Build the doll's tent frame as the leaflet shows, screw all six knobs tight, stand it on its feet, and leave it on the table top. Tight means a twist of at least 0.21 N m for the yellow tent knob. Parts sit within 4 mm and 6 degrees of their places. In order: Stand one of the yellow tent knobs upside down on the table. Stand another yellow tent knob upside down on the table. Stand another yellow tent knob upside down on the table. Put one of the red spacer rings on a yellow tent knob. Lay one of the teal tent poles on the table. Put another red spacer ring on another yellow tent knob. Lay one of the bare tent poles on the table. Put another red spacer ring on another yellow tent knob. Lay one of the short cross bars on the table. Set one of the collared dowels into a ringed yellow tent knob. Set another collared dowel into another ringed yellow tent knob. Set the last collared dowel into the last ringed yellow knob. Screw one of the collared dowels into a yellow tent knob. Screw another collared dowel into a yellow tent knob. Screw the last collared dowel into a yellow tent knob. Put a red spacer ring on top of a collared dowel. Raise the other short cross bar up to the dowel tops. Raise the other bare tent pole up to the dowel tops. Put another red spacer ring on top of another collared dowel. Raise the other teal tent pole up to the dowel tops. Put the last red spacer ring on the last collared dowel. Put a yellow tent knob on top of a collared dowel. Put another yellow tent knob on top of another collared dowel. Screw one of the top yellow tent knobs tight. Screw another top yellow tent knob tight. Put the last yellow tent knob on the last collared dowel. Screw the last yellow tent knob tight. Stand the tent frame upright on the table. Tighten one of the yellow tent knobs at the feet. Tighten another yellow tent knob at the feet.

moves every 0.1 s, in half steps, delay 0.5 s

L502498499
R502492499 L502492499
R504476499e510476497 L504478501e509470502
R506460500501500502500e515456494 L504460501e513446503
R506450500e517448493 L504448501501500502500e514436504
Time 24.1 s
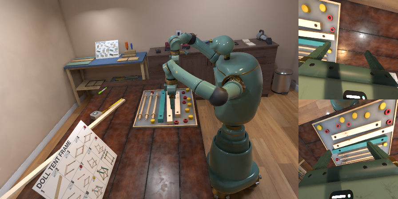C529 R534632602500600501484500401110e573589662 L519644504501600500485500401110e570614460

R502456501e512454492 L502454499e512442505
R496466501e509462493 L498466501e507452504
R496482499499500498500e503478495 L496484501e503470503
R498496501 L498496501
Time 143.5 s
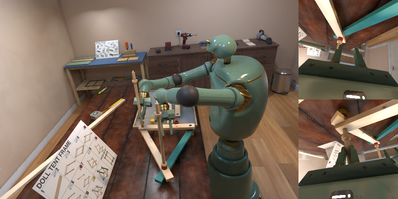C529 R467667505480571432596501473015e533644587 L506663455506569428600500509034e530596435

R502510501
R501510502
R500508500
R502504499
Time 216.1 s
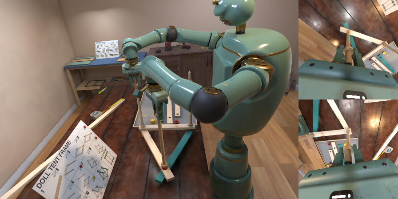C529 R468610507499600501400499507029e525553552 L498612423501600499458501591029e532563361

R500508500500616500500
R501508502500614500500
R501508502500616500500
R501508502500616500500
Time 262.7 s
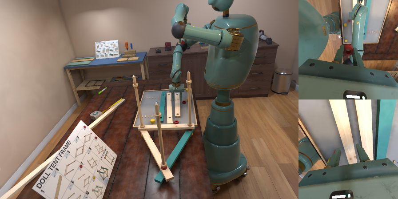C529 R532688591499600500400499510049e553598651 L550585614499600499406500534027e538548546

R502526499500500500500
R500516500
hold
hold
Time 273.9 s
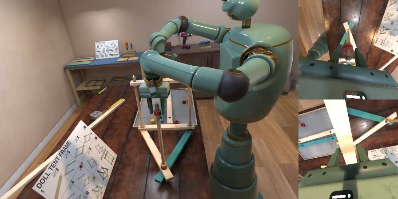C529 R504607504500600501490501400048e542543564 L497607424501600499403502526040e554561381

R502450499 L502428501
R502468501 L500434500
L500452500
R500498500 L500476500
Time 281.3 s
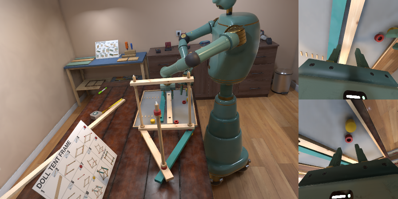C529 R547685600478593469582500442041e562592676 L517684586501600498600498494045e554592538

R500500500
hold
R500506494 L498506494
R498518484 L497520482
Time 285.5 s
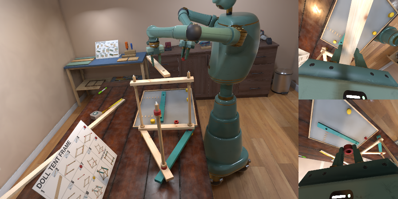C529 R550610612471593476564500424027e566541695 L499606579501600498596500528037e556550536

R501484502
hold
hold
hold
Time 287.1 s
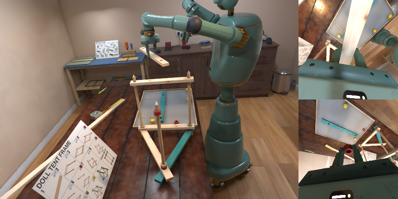C529 R551581605468592479556500417027e575526690 L494588566501600499594500535037e555541532

B500552499
B500554499
B500554500
B500555500
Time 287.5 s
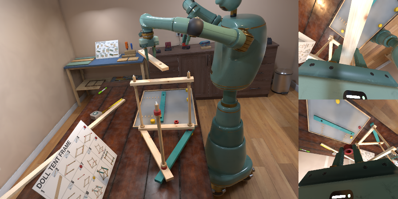C529 R549581587468592479556500417027e573526674 L492588548501600499594500535037e553541515

B500555499
B501555499
B501553499
B500552499
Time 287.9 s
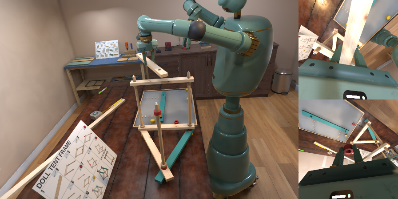C529 R547581565468592479556500417027e571526652 L490588526501600499594500535037e551541493

B500549500
B500547500
B500543499
B500540499
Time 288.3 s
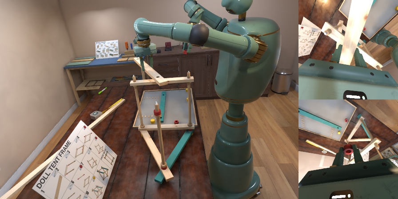C529 R545581542468592479556501417027e569526629 L487588503501600499594500535037e548541470

B500536500
B500531500
B500527500
B500522500
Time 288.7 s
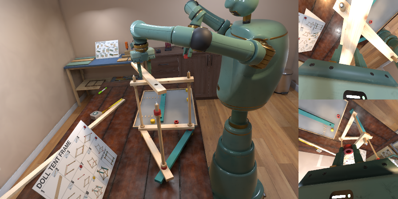C529 R543581521468593479556501417027e567526608 L485588483501600499594500534037e546541449

B500516500
B500511499
B500506499
hold
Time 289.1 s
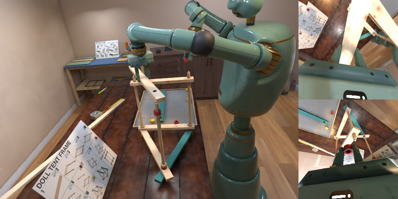C529 R541581507468593479556501417027e565526592 L483588468501600499594499534037e544541434

hold
hold
hold
hold
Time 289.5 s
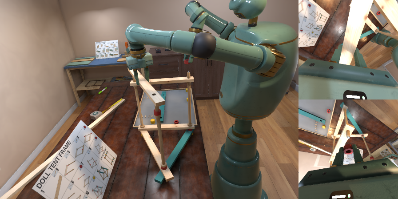C529 R540581501468593479556501417027e564526585 L482589462501600499594499534037e543541426

hold
hold
hold
hold
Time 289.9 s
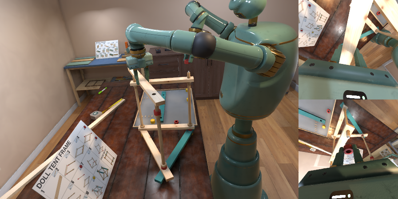C529 R540581501468592479556500417027e564526584 L482588462501600499594500534037e543541426

hold
hold
hold
hold
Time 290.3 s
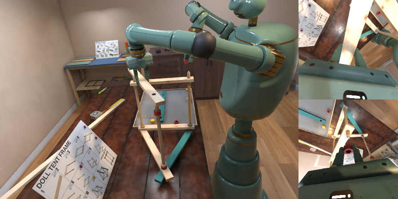C529 R540581501468592479556500417027e564526584 L482588462501600499594500534037e543541426

R502504499 L502500499
R505528496 L503512495
R509552493500498500500 L506526490500498500500
R507554494 L504526491
R503544497 L503520495
R502532499 L502514499
R502520501 L502512501
R502510501
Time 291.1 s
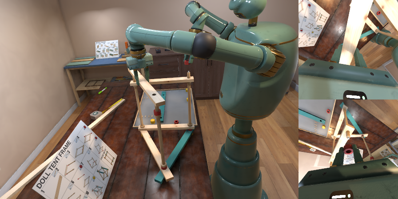C529 R541583501468593479556500417027e564527584 L483590462501600499594500534037e543542425

L500504500
hold
R500500500
hold
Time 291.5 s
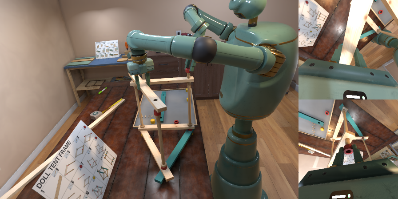C529 R541593500468593479556500417027e561531583 L483595461501600499594499535037e543544423

R502502499 L502500499
R501518502 L502516501
R501534502 L501534502
R500532500 L500534500
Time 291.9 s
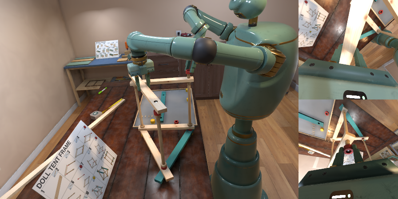C529 R541595500468593479556500417027e560532583 L483596461501600499594499535037e543545422

R500522500 L500522500
R502512501 L502510501
hold
hold
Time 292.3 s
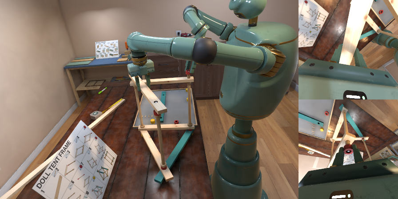C529 R541596500468593479556500417027e560532583 L483597461501600499594500535037e543546422

hold
R502500499500500500513 L500500500501500502511
hold
L500500500500500500500
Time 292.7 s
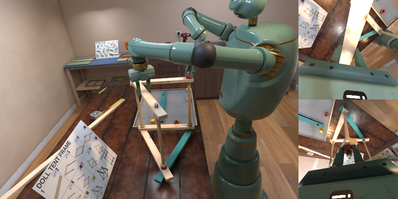C529 R541602500468592479556500417027e558535582 L483603461501600499594499535037e542549421

hold
R500484500 L502486499
R500456500 L502464499
R500438500 L502448501
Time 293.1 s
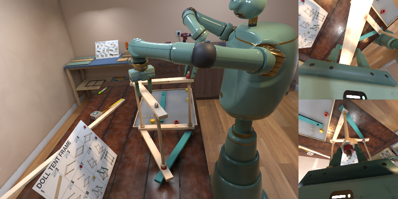C529 R542602500468592479556500417040e558535582 L483603461500600499594500535048e542549421

R502434501 L502446501
R502450501 L502458501
R500476500
hold
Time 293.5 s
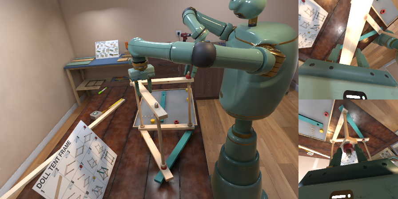C529 R541600500468592479556500417040e558534582 L483601461501600499594500535048e542548421

hold
hold
B501498500
B504490500
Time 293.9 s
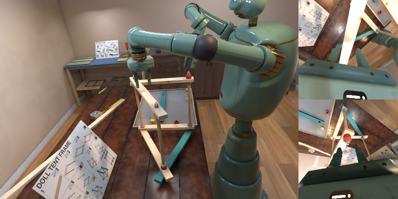C529 R542588500468592479556500417040e562529583 L483591461500600499594500535048e544543423

L501498502 B507478500
B511467500
B515458500
B517450500
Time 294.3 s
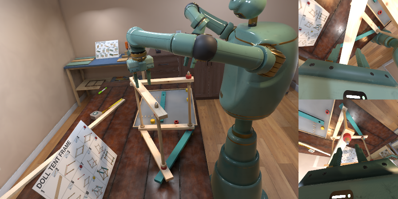C529 R541588500468592479556500417040e562528583 L483591461501600499594500535048e544543423

B519443500
B521438500
B522437500
B521438500
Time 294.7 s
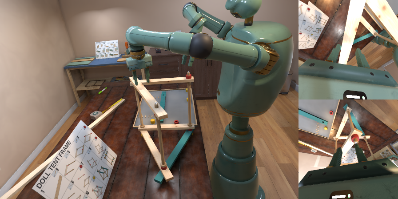C529 R539588510468592479556501417040e560528592 L481591471501600499594500535048e542543432

B520441500
B518446500
B516453500
B513463500
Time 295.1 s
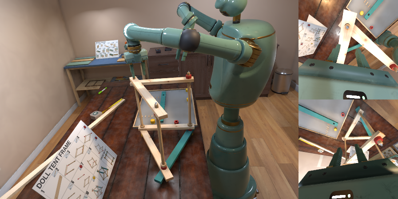C529 R533588536468592479556501417040e555528616 L475591497501600499594500535048e536543456

B510472500
B505485500
hold
hold
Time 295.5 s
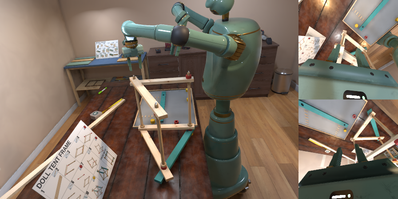C529 R527588562468592479556500417040e549528642 L469591523501600498594500535048e530543482

hold
hold
hold
hold
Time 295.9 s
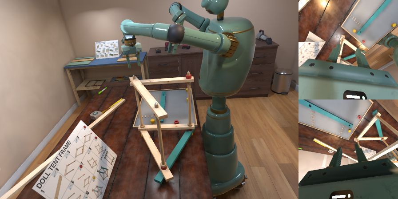C529 R525588572468592478556500417040e546528655 L467591533501600498594500535048e527543495

hold
R503498497
hold
hold
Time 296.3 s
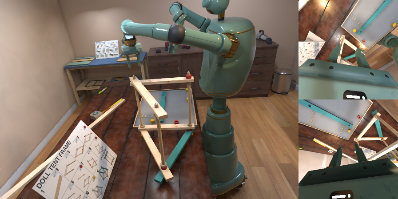C529 R525588571468592479556500417040e546528655 L467591532501600499594500535048e528543494

R499524490492522494500 L512524520500504500500
R500554477484546488500 L523552539500508500500
R498580463476564482500 L532578553500512500500
R498596457469578478500 L537590564500514500500
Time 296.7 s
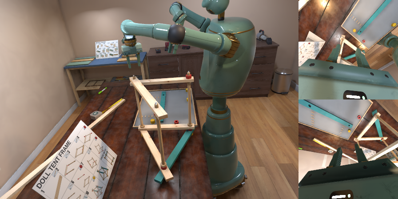C529 R525588571468592479556500417040e546528655 L467591532501600499594500535048e528543494

R498602455468586476500 L540596570500514500500
R498602455468588476500 L541596574502514499500
R498602455470588475500e467598457 L543598571502516499500
R498602455470586473500e474610466 L542596569502516499500
